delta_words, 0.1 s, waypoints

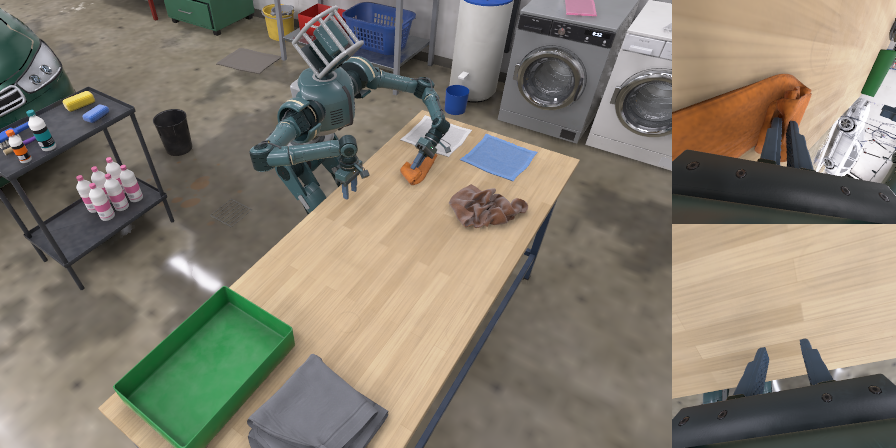R -1 1206 1418, 1 100 0, -59 0 -81, 42. L 278 1314 1694, -55 64 -53, -47 -77 -44, 9. Base. Camera 1350, -3 69 72, 100 4 0

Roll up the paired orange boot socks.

R right 0 L right 2 up 2 away 4 tipaway 0 open 6 B499500500
